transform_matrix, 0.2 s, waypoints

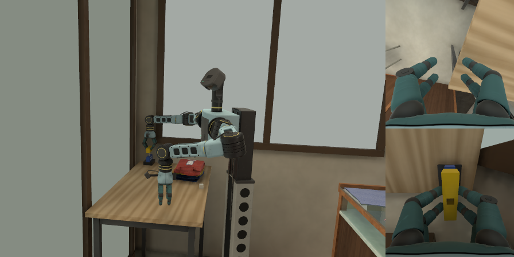R 412 -626 925, 0 -2 -100, 97 -24 1, 19, tips 18 -17 130, 19 19 130, -19 18 130, -19 -17 130. L 358 356 917, 1 0 -100, 0 -100 0, 45, tips 18 30 131, 19 -31 131, -19 -31 131, -19 31 131. Base. Camera 448 1626 1450, -16 -97 -16, -99 15 4
right matrix: 0.245 0.970 0.002 0.412 0.969 -0.245 -0.019 -0.626 -0.018 0.006 -1.000 0.925; gripper: 0.019; thumb: 0.018 -0.017 0.130; index: 0.019 0.019 0.130; middle: -0.019 0.018 0.130; ring: -0.019 -0.017 0.130
left matrix: 1.000 -0.002 0.006 0.358 -0.002 -1.000 0.001 0.356 0.006 -0.001 -1.000 0.917; gripper: 0.045; thumb: 0.018 0.030 0.131; index: 0.019 -0.031 0.131; middle: -0.019 -0.031 0.131; ring: -0.019 0.031 0.131
base: 0.000 0.000 0.000

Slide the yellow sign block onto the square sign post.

right matrix: 0.245 0.970 0.002 0.412 0.969 -0.245 -0.019 -0.626 -0.018 0.007 -1.000 0.918; gripper: 0.005; thumb: 0.018 0.005 0.120; index: 0.019 -0.017 0.110; middle: -0.019 -0.018 0.108; ring: -0.019 0.017 0.110
left matrix: 1.000 -0.002 0.007 0.358 -0.002 -1.000 -0.001 0.356 0.007 0.001 -1.000 0.917
